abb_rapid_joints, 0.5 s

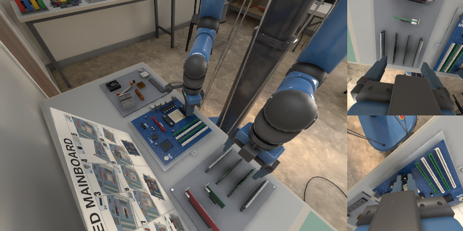R joints -37 -5 102 0 -97 -117, 343 -20 39, 0 0 -100, 45 89 0, 15. L joints 8 -3 116 0 -113 -8, 399 262 126, 0 0 -100, 0 -100 0, 94. Torso joints 786. Base. Camera 675 271 556, -40 -47 -78, -78 62 3
T_ROB_R: MoveAbsJ [-36.6,-4.5,101.6,0.2,-97.1,-116.8], vmax, fine, tool0;
T_ROB_R: g_MoveTo 15.5;
T_ROB_L: MoveAbsJ [8.2,-3.4,116.3,0.0,-112.9,-8.2], vmax, fine, tool0;
T_ROB_L: g_MoveTo 94.0;
Set_torso [786.3];
Set_base [0.0,0.0,0.0];

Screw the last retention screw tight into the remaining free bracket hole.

T_ROB_R: MoveAbsJ [-36.6,-4.7,101.6,0.1,-96.8,-167.1], vmax, fine, tool0;
Set_base [-0.1,0.0,0.0];
